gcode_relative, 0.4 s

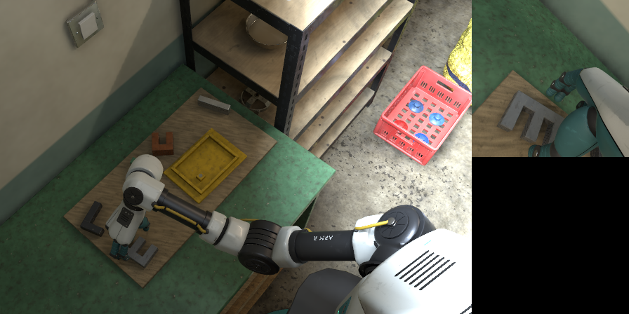R 565 -54 70, 0 0 -100, 15 99 0, 71, tips 15 4 124, 23 90 125, 7 90 125, -10 40 66, -21 39 60. Base. Camera 178 214 1295, 19 -43 -88, -90 -43 2

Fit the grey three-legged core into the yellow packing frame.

G91 G1 X0.7 Y2.5 Z-8.3 A0.0 B0.2 C1.5 S71.4
